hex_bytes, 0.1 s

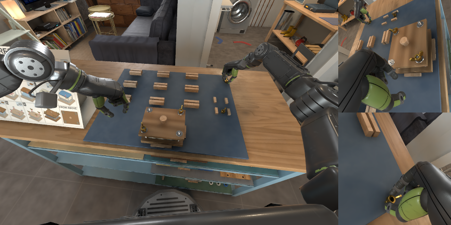R 317 456 598, 0 100 1, -55 -1 84, 5, tips 15 31 124, 17 57 125, 7 44 68, -10 41 61, -21 40 55. L -168 334 272, 0 100 0, -92 0 -40, 15, tips 15 -26 124, 15 -68 126, 6 -43 74, -10 -40 66, -22 -39 59. Base. Head -4 51. Camera 480, 0 78 63, 100 0 0

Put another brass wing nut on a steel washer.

7FD7FC7D6800800800FFF8008008008008008008008017E88008007EC7FC8107F1800800800800800800D7F800800800800800800800800800800800800800800800800800800800800
